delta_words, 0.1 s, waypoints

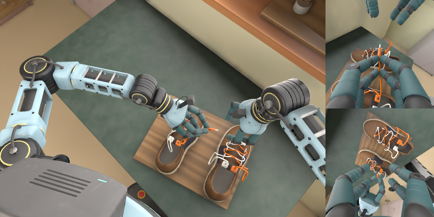R 162 691 224, -23 97 5, -5 4 -100, 40, tips 19 -28 131, 19 28 131, -19 28 131, -19 -28 131. L 71 762 241, 74 57 -36, -24 -27 -93, 0, tips 19 8 131, 19 -8 131, -19 -8 132, -19 7 133. Base. Camera 1025, -6 92 38, 100 6 0

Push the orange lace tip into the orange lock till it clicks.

R down 1 tipnear 2 ccw 1i500500500m500500501r500500501 L left 30 down 24 tipnear 19 ccw 9 tipleft 15t500488494i500517492m500520490r500480489 B500500500
